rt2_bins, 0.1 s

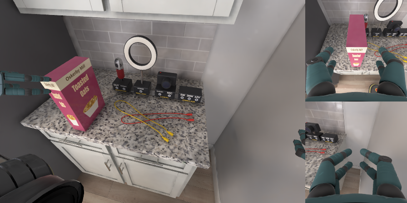R 496 -282 222, 89 31 -32, 35 -93 7, 18, tips 19 -17 131, 19 17 131, -19 17 131, -19 -17 131. L 262 524 323, 80 17 -57, 21 -98 0, 103, tips 19 60 131, 19 -60 131, -19 -60 131, -19 60 131. Base. Camera 125 36 554, 66 31 -68, 43 -90 0

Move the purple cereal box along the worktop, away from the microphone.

0 128 128 128 128 128 128 214 128 128 128 128 128 128 128 128 128 128 128 128 136 130 123 128 128 128 18 128 128 128 128 128 128 128 128 128 128 128 128 128 128 128
